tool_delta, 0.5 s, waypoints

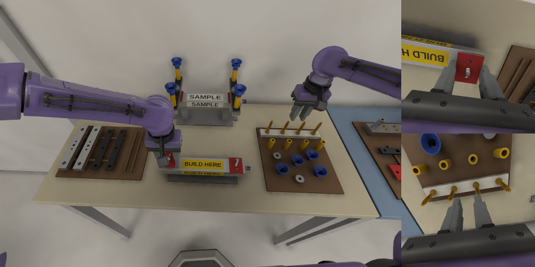R 346 494 457, 0 100 0, -100 0 3, 24. L -103 528 306, 0 100 0, -100 0 4, 44. Base. Camera 1463, 0 79 61, 100 0 0

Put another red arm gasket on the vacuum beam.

R500500500 L500500516500500499490 B500500500
